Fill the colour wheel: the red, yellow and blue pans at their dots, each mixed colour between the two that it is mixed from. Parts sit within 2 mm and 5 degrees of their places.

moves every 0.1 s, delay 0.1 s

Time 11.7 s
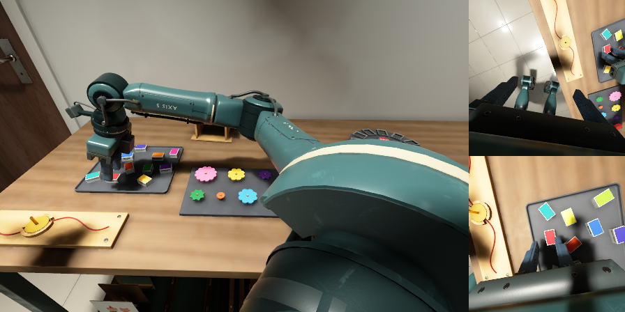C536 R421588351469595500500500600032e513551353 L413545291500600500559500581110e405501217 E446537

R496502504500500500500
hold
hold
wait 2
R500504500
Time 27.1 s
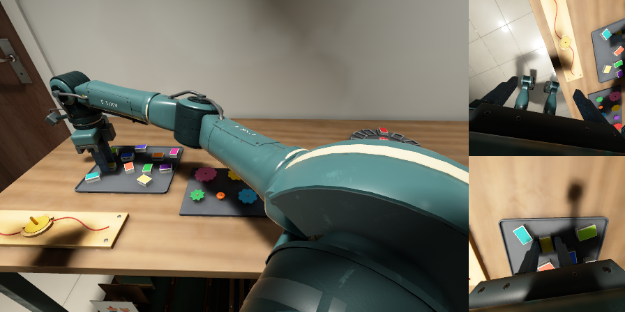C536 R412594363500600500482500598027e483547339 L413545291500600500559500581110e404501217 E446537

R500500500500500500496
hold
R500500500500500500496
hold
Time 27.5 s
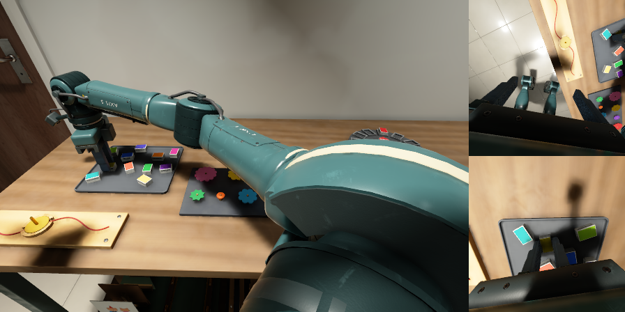C536 R412594363500600500482500598022e483547339 L413545291500600500559500581110e404501217 E446537

R500500500500500500496
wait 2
R500498500
R500490500
R502480500
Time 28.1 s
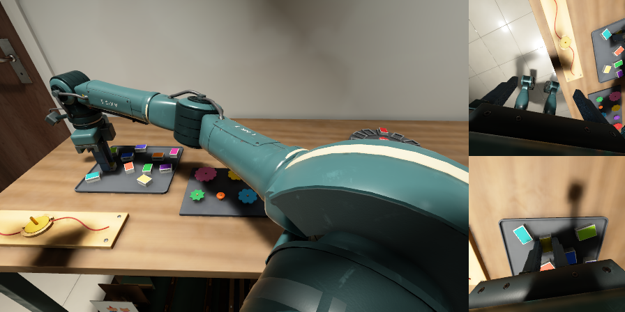C536 R412591363500600500482500598021e483546339 L413545291500600500559500581110e404501217 E446537

R509477500500502500500
R518479500500505500500
R531479501499506500500
R543480502499506500500
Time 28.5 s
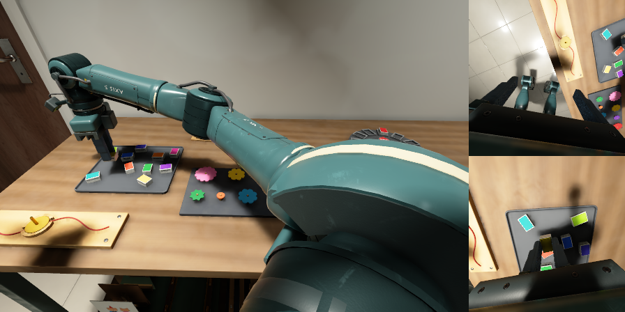C536 R420583363499600500487500599021e491543345 L413545291500600500559500581110e404501217 E446537

R551487502500507499500e552500523
R555496502499507499500e557498520
R557500502499507499500
R558501502499507499500
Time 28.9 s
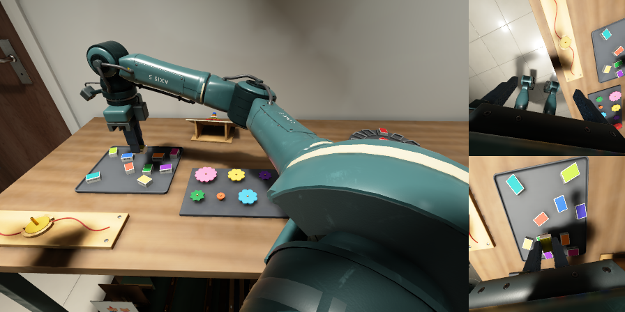C536 R442579365499600500498500600021e515544354 L413545291500600500559500581110e404501217 E446537

R558501501499507499500
R558500502499507500500
R557500502499507500500
R557501502500507499500
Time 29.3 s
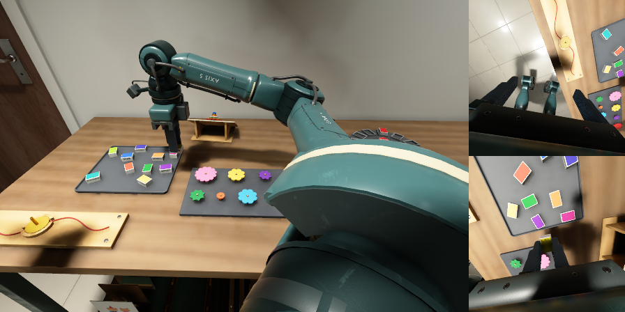C536 R467579366499600500508500600021e540544354 L413545291500600500559500581110e404501217 E446537

R556501502500507499500
R557501502499507500500
R558500503499507500500
R557500502500507500500
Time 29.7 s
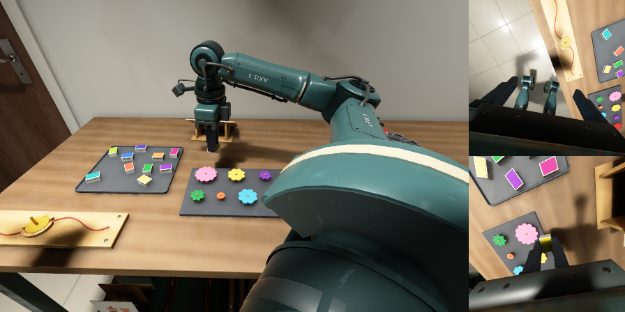C536 R492580367499600500519500598021e563542348 L413545291500600500559500581110e404501217 E446537

R556500502500507499500
R556500502500507499500
R557500503499507500500
R556500503500507500500
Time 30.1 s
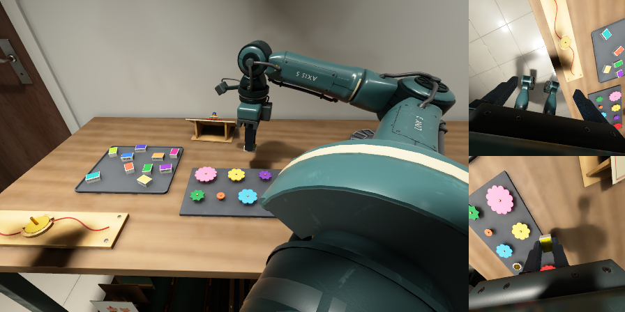C536 R516580368500600500529500596021e583536334 L413545291500600500559500581110e404501217 E446537

R557500502500508500500
R556500502500507500500e528494463
R555500503500507500500
R555500503500507500500
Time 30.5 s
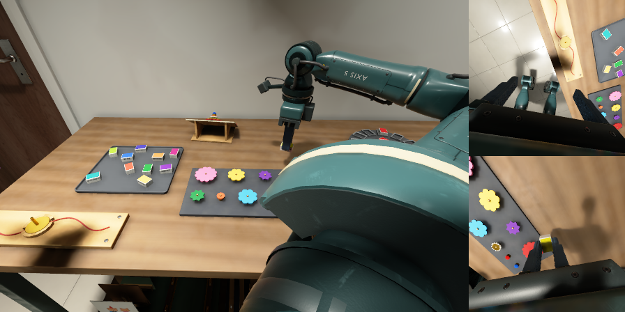C536 R541580369499600500539500592021e596533317 L413545291500600500559500581110e404501217 E446537

R557500502500507499500
R557500502500507499500
R556500503500507500500e510500475
R557500503500507500500e508501478
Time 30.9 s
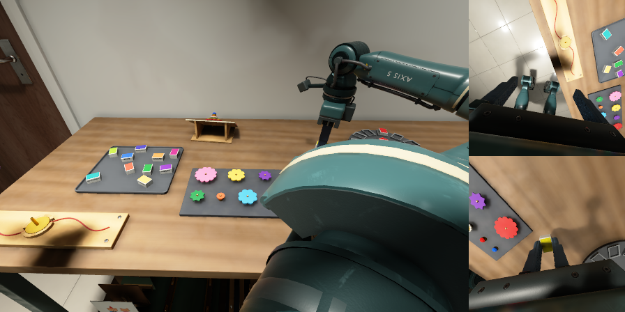C536 R569580370499600499550501587021e602531304 L413545291500600500559500581110e404501217 E446537

R557500503500507500500e506501482
R556500503501507499500e505501484
R557500503501507499500
R556500503500507499500
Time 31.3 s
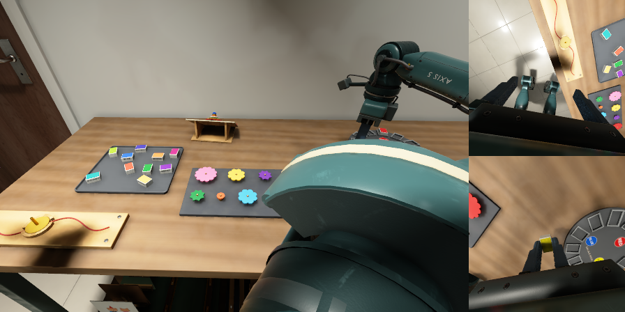C536 R591580371499600500558500582021e604532297 L413545291500600500559500581110e404501217 E446537

R556500503500507499500
R556500503500507500500
R556501502501507500500
R555503503501507499500e497503510
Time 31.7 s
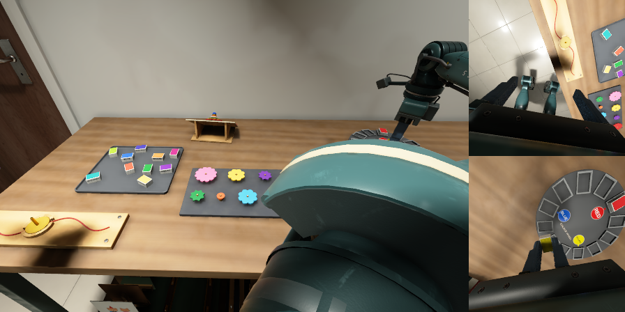C536 R618580372499600500567501574021e604531298 L413545291500600500559500581110e404501217 E446537

R549510503500507499500e496508515
R541517503500507499500
R529518503500505499500
R518514502500503499500
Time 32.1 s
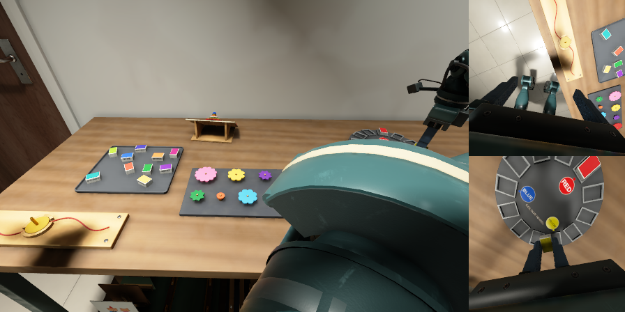C536 R633586373499600500573501568021e602534304 L413545291500600500559500581110e404501217 E446537

R509509502500502499500
R505506501
R502503500500501500500
hold
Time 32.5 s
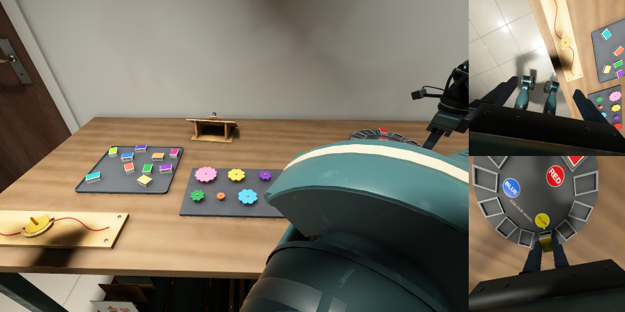C536 R636589373500600500574500567021e602535306 L413545291500600500559500581110e404501217 E446537

hold
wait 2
R499502500
R499505500
R499507500
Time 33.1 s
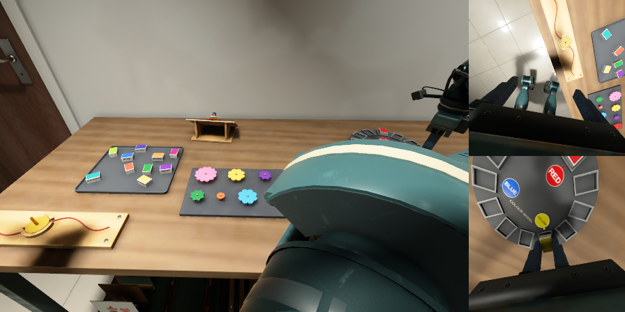C536 R636589373500600500575500567021e602536306 L413545291500600500559500581110e404501217 E446537

R500507500
R500506500
R500505500
hold
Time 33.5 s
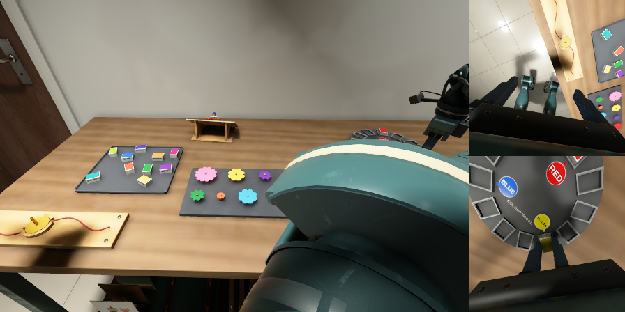C536 R636592373500600500575500567021e602537306 L413545291500600500559500581110e404501217 E446537

hold
R500501500500500500510
hold
hold
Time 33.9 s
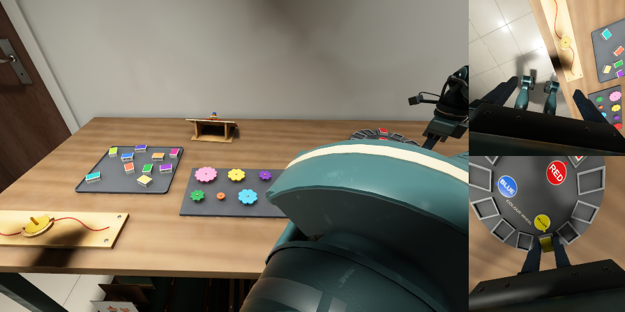C536 R636593373500600500574500567031e602537306 L413545291500600500559500581110e404501217 E446537

hold
R500498500
R500492500
R498487500
R489487500500498500500
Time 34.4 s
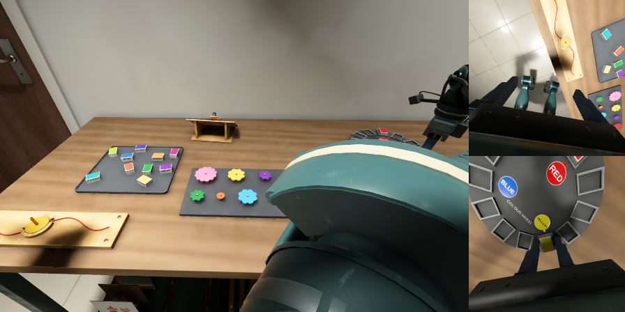C536 R636590373500600500575500567031e602536306 L413545291500600500559500581110e404501217 E446537

R478489502500495500500
R465492504500493500500
R454494505500493500500e503498490
R448496504499493501500e502500492
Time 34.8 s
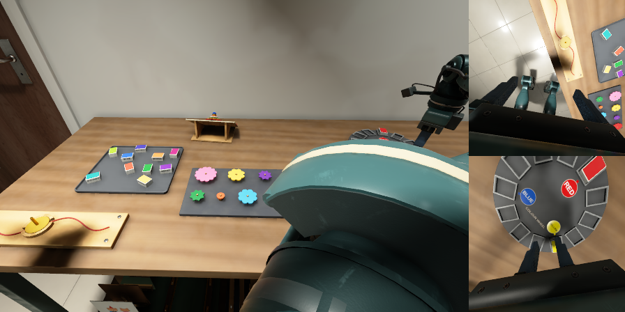C536 R624586374500600500569500572031e603533301 L413545291500600500559500581110e404501217 E446537

R447498505499492501500e501502498
R447500505500492501500
R444501505500493500500
R445500505500493500500
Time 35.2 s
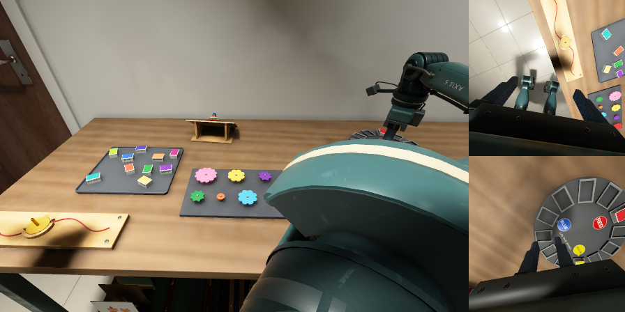C536 R601586376500600500561500580031e603534301 L413546291500600500559500581110e404501217 E446537

R445500505500492501500e495500514
R445500504499492501500e494503516
R446500504499493500500e493504518
R446499504500493500500
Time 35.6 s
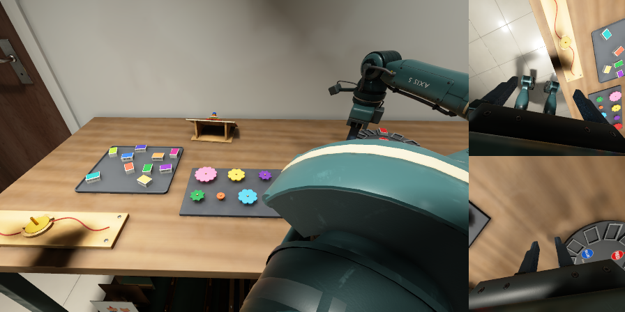C536 R577585378500600499551501586031e601533308 L413545291500600500559500581110e404501217 E446537

R446500503500493501500
R445500503500492501500
R445500503500492500500
R445500502500492500500e482506529
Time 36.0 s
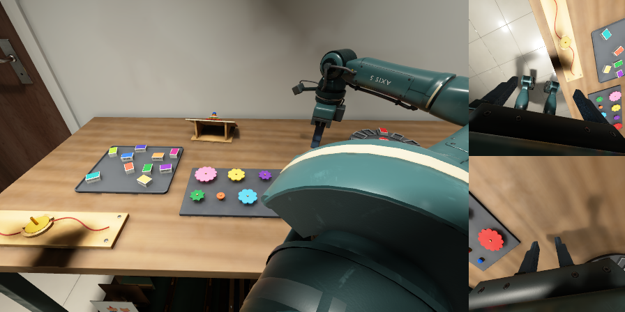C536 R550585380500600500540500592031e595534319 L413545291500600500559500581110e404501217 E446537

R445500502500493501500e479509530
R446500501500493501500
R446500501500493500500
R445500501500492500500
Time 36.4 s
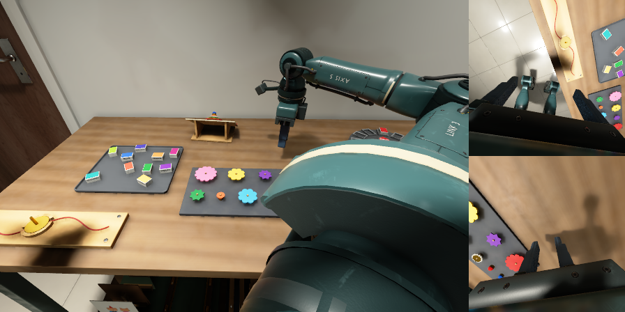C536 R526585380500600500530500596031e584537333 L413545291500600500559500581110e404501217 E446537

R447500500500492500500
R446500500500493500500
R446500499500493500500
R445500499500492500500
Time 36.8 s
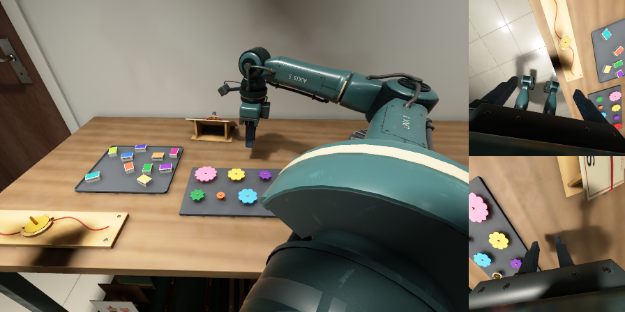C536 R506585380500600499520500598031e568541345 L413545291500600500559500581110e404501217 E446537

R445500498500492500500e456505522
R446500498500493501500
R446499498501493501500
R446500498501493500500
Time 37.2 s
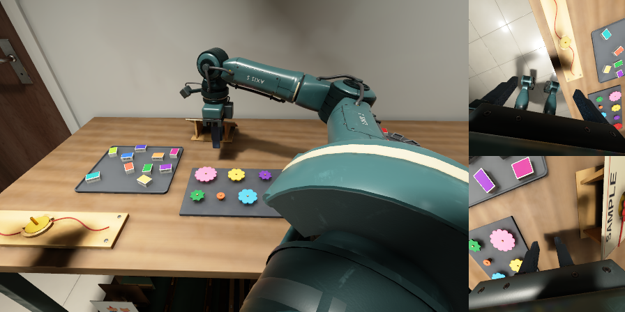C536 R482585379500600499509501600031e549544353 L413545291500600500559500581110e404501217 E446537

R445500498500492500500
R446500497500492501500
R445500496500493501500
R445500497501493500500
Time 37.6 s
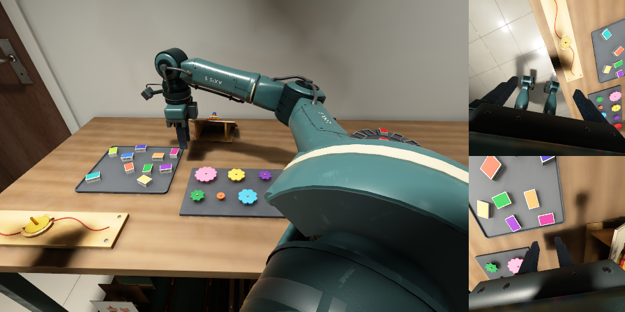C536 R458585378500600499498501600031e526545355 L413545291500600500559500581110e404501217 E446537

R445500497501492500500
R446502496501492501500
R446505496500493501500
R455509497500493501500
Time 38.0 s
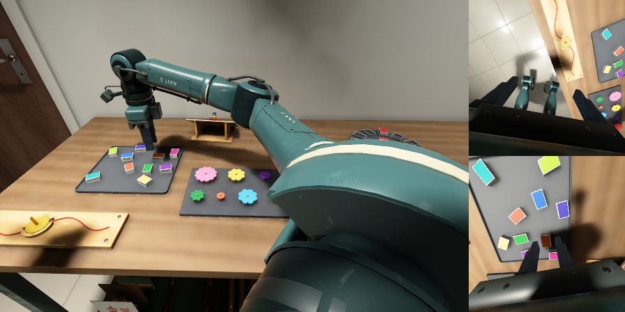C536 R432586376500600499485501599031e501543350 L413545291500600500559500581110e404501217 E446537

R465512498501494501500
R478510500501496501500
R488506500
R496503500500499500500
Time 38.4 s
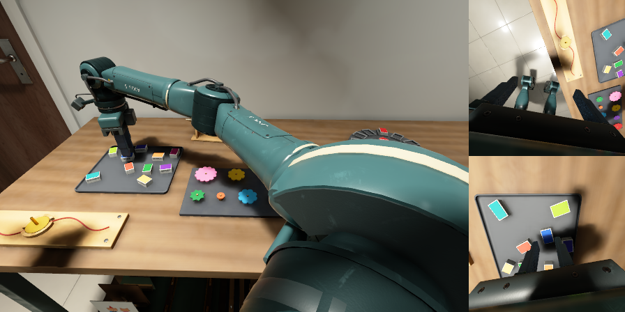C536 R421590375500600499479501598031e489543344 L413545291500600500559500581110e404501217 E446537

hold
hold
R500500500
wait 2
R499504501
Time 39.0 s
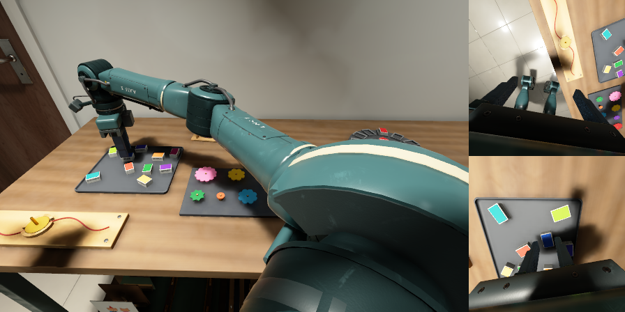C536 R421590375500600499478501598031e489543343 L413545291500600500559500581110e404501217 E446537

R498507501
R499509501
R500509500
R500506500
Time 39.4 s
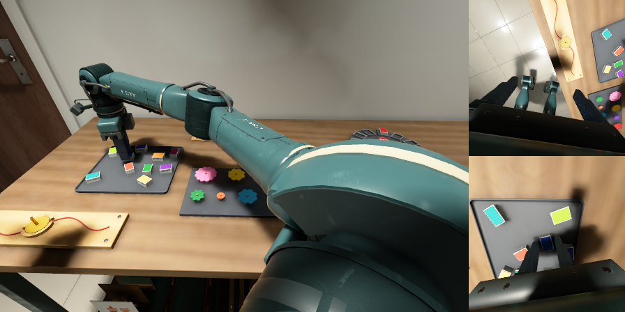C536 R420594375500600499478501598031e488544343 L413545291500600500559500581110e404501217 E446537

hold
R500500500
hold
R500500500500500500496
R500500500
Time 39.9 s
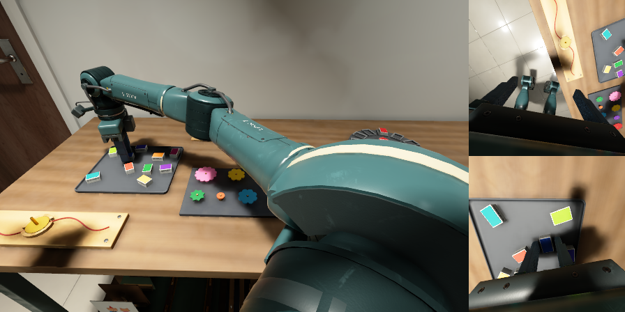C536 R420594375500600499478501598030e488545343 L413545291500600500559500581110e404501217 E446537

hold
R500500500500500500496
hold
R500500500500500500496
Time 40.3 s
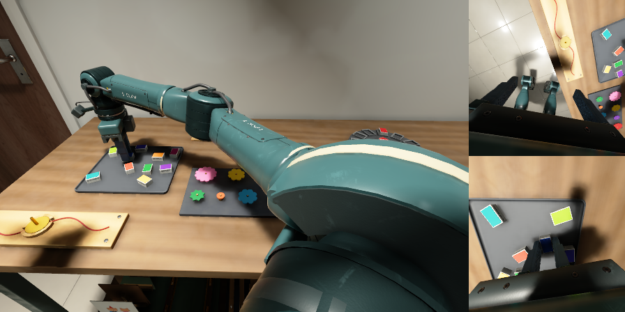C536 R420594375500600499478501598023e488545343 L413545291500600500559500581110e404501217 E446537

hold
R500500500500500500496
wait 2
R500498500
R500489500
R502480500
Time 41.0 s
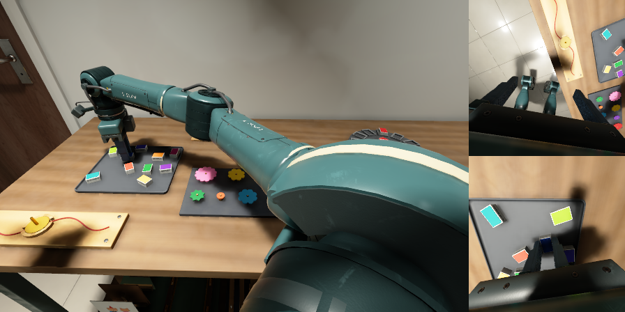C536 R420594375500600499478501598021e488544343 L413545291500600500559500581110e404501217 E446537

R509480500
R520484501
R533487502
R544488502
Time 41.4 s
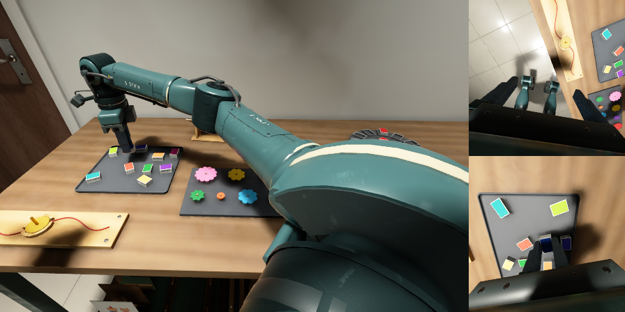C536 R428585376500600500478500598021e498542348 L413545291500600500559500581110e404501217 E446537

R550493502
R553498502
R554501503
R554501503
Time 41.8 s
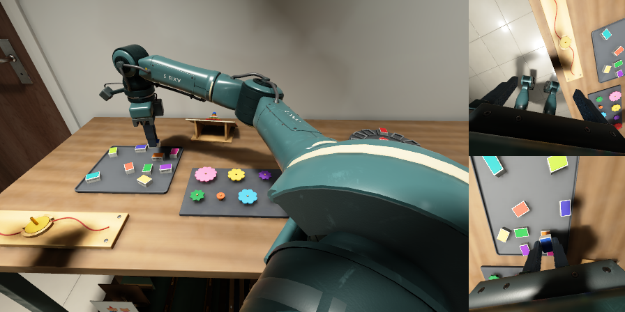C536 R450583377500600500478500598021e521544355 L413545291500600500559500581110e404501217 E446537

R555500503
R553500502
R553500502
R553501502
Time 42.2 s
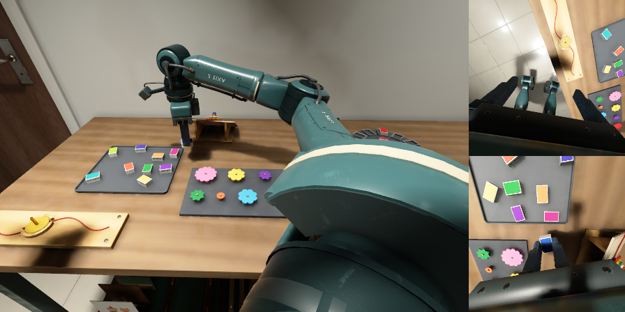C536 R471583378500600500478500598021e544544354 L413545291500600500559500581110e404501217 E446537

R553500503
R554500503
R552500503500501500500
R553500503
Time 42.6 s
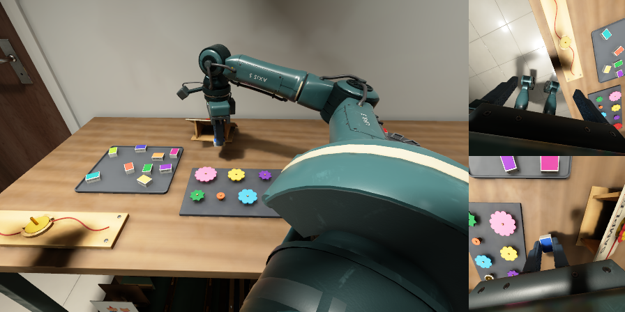C536 R494583379500600500478500598021e564542347 L413545291500600500559500581110e404501217 E446537

R554500503
R554500502
R553500502
R552500503e530496474
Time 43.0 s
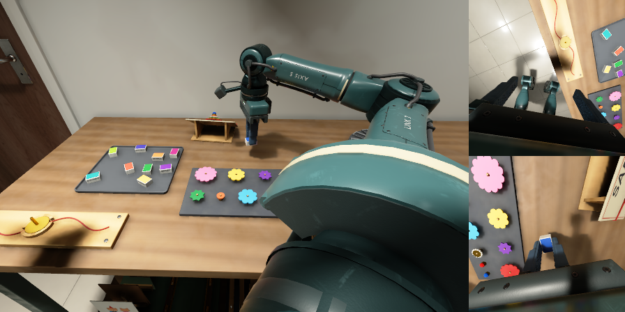C536 R518583380500600500479500598021e581537336 L413545291500600500559500581110e404501217 E446537

R553500503500500500500
R554500503
R554500503
R553500503
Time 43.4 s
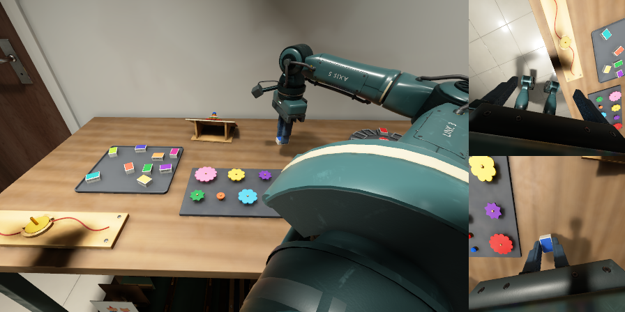C536 R541583382500600500479500598021e592536324 L413545291500600500559500581110e404501217 E446537

R553500503
R553500503e513499479
R553500503e511501481
R554501503501501500500e509500484
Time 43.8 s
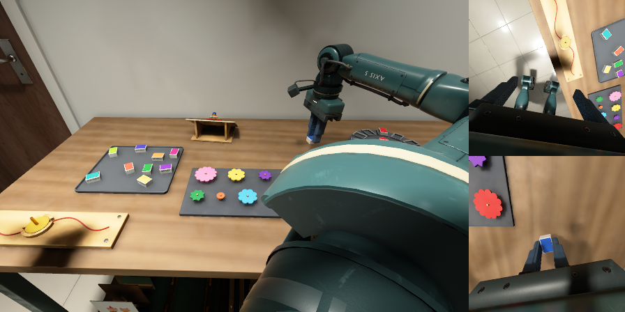C536 R564583383500600499479501598021e598534315 L413545291500600500559500581110e404501217 E446537

R553501503e507500487
R552501503
R548505502
R541509502
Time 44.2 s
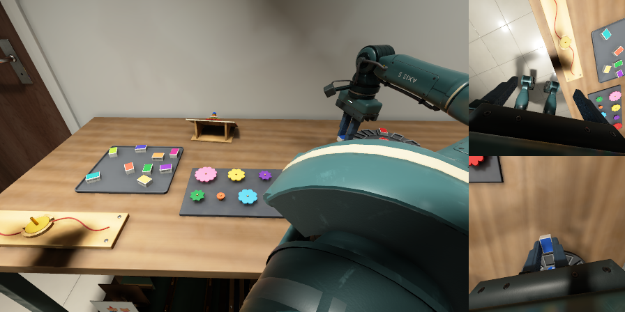C536 R589584384499600500480500598021e600534310 L413545291500600500559500581110e404501217 E446537

R531510502
R521509501
R511506501
R506503501
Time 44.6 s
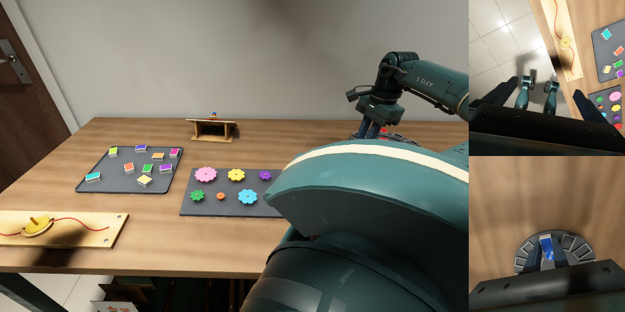C536 R599588385500600500480500598021e600535309 L413545291500600500559500581110e404501217 E446537

hold
R500501500
hold
hold
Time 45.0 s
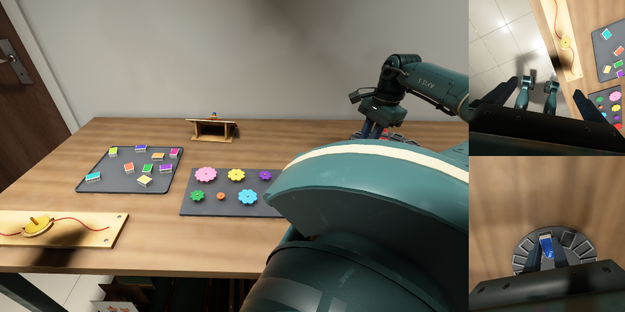C536 R600589385500600500480500598021e600535310 L413545291500600500559500581110e404501217 E446537

hold
R500503500
R500507499
R500508499
R500507500
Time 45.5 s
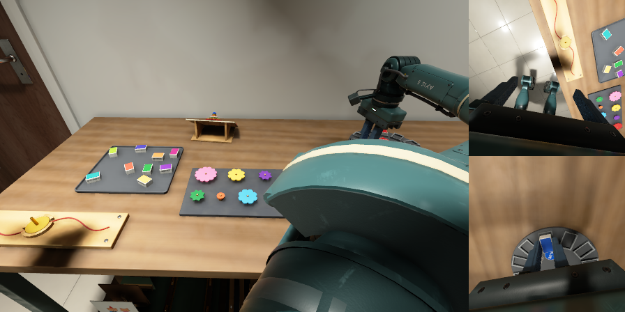C536 R600591385500600500480500598021e600535309 L413545291500600500559500581110e404501217 E446537

R500506500
R500505500
R500503500
hold
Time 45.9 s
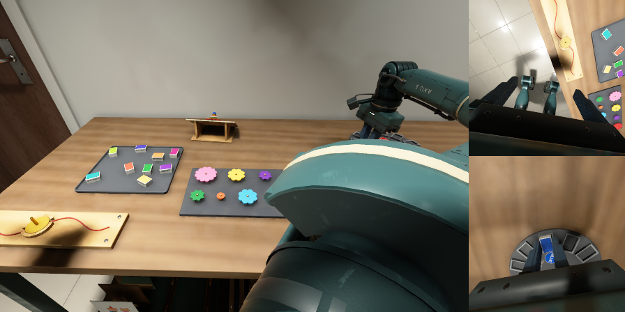C536 R600593385500600500480500598021e601536309 L413545291500600500559500581110e404501217 E446537

hold
R500502500500500500510
hold
R500501500
